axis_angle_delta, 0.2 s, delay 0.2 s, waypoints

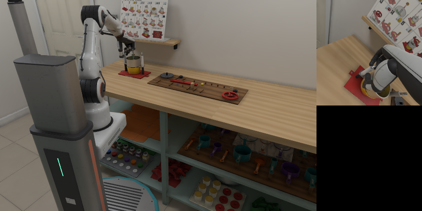R 796 141 982, 4 -1 -100, 99 -10 4, 18, tips 24 39 154, 24 94 157, 9 62 105, -14 58 91, -31 56 83. Base. Camera -795 -582 1495, 84 25 -48, 27 -96 -3

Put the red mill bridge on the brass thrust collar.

position: 0.0 -0.1 1.9; rotation: 0.43 0.89 -0.13 0.3; gripper: 1.9; thumb: 0.0 0.0 0.0; index: 0.0 0.0 0.0; middle: 0.0 0.0 0.1; ring: 0.0 -0.1 0.2; little: 0.0 0.0 0.1
base: 0.0 0.0 0.0
